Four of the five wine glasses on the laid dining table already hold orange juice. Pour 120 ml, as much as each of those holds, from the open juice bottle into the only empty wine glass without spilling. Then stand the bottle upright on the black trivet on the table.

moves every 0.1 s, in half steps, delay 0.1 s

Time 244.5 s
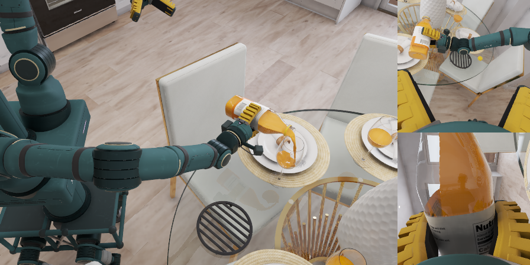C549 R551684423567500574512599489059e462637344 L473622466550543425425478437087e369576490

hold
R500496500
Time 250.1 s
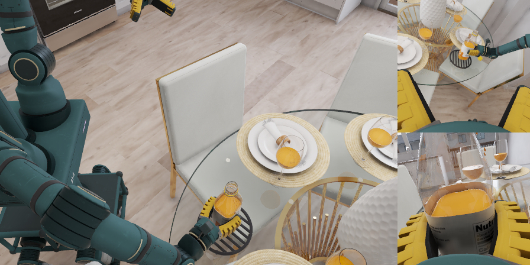C549 R525710354567500574574501433059e448638316 L473622465550543425425478437087e369576490

R500520500
R500516500
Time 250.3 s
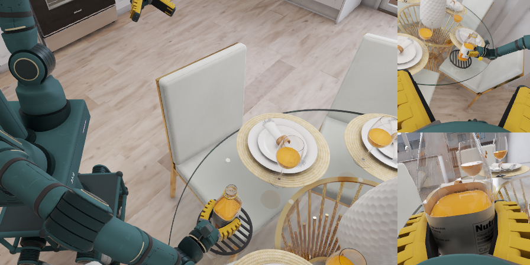C549 R525713353567500574574501433059e449640315 L473622465550543425425478437087e369576490

hold
R500500500499500499500
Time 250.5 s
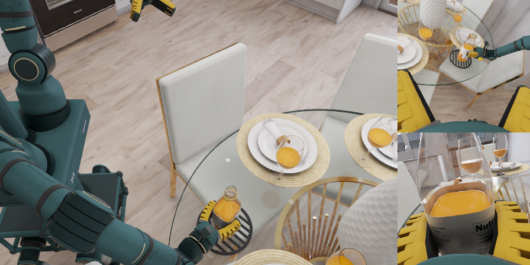C549 R525714353567500574574501433059e449641315 L473622465550543425425478437087e369576490

hold
hold
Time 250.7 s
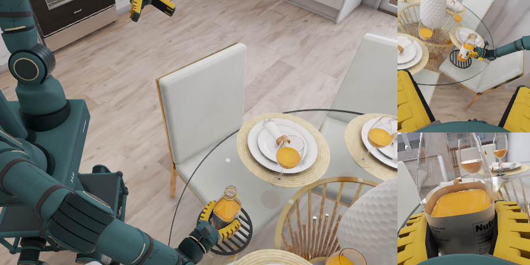C549 R525714354567500574574500433059e449641315 L473622466550543425425478437087e369576490

R499502499500500500526
hold
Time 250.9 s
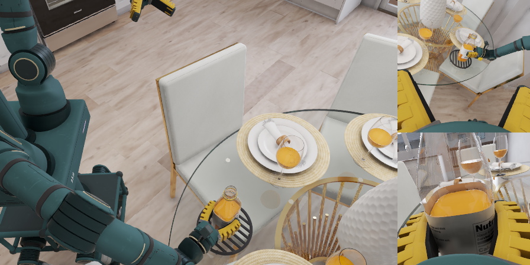C549 R525714354567500574574500433059e449641315 L473622466550543425425478437087e369576490

hold
hold
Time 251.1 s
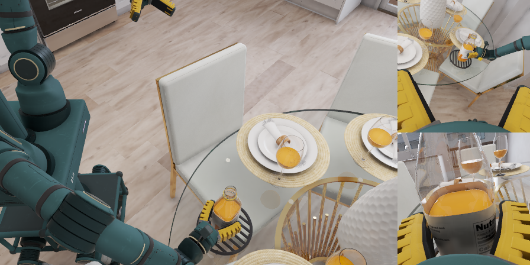C549 R525714353567500574574500433086e449641315 L473622465550543425425478437087e369576490

hold
R492498491
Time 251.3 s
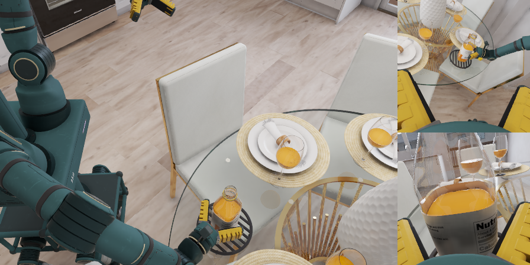C549 R525714353567500574574500433087e449641315 L473622465550543425425478437087e369576490

R483492480
R472482469
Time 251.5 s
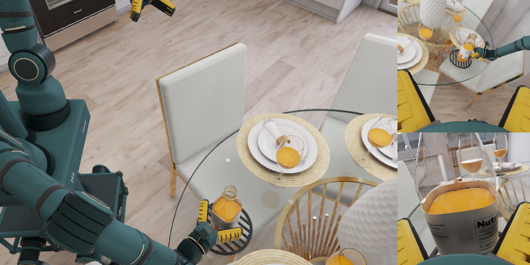C549 R524714352567500574574500433087e449641315 L473622466550543425425478437087e369576490

R465470462
R462450456
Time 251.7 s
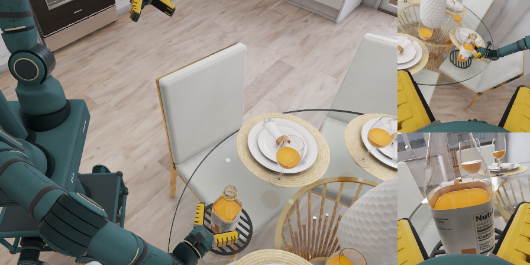C549 R519710348567500574574500433087e445637312 L473622465550543425425478437087e369576490

R462430456
R468416464
